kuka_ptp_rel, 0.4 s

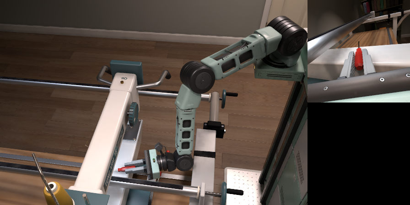R joints -32 93 21 76 13 -82 157, 775 314 203, 95 30 -3, 30 -95 0, 17. Torso joints 911. Camera 511 971 1275, 15 -68 -71, -98 -17 -4

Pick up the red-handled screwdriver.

PTP_REL {A1 1.51, A2 -2.94, A3 0.86, A4 6.91, A5 1.62, A6 -3.66, A7 -0.26}
GRIP(0.5)
